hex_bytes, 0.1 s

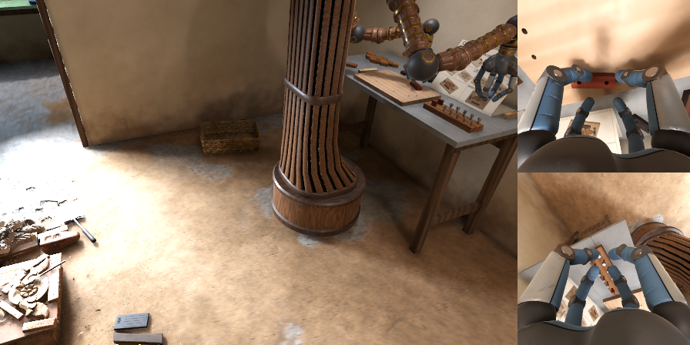R 986 602 1419, 0 100 0, -65 0 76, 32, tips 0 -26 179, 26 0 179, 0 26 179, -26 0 179. L 922 737 1985, 0 100 0, -77 0 64, 65, tips 0 43 179, 42 0 178, 0 -42 179, -43 0 179. Base. Camera 808, 1 58 81, 100 -1 0

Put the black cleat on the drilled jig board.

800800800800800800D568008008008008008008008008008008008006FF87380B800800800AB1800800800800800800800800800800800800800800800
